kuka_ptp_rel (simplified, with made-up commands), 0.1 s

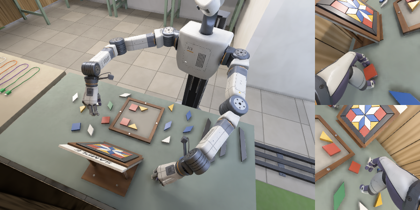R joints 76 51 -65 75 83 -64 -8, 679 -324 64, 0 0 -100, 88 47 0, 53, tips 15 13 124, 24 81 125, 6 81 125, -10 40 66, -21 39 60. L joints 82 17 -73 29 98 -63 -45, 772 170 16, 0 0 -100, -64 77 0, 54, tips 15 -12 124, 24 -81 125, 7 -81 126, -10 -40 66, -22 -39 60. Torso joints 609. Base. Camera 972 234 786, -54 -31 -78, -53 85 3

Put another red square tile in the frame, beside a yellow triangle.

R: PTP_REL {A1 0.01, A2 -0.07, A3 -0.01, A4 -0.09, A5 -0.01, A6 -0.01, A7 -0.03}
R: GRIP(53.1)
L: PTP_REL {A1 0.01, A2 -0.14, A3 0.05, A4 -0.30, A5 0.03, A6 -0.03, A7 -0.18}
L: GRIP(53.3)
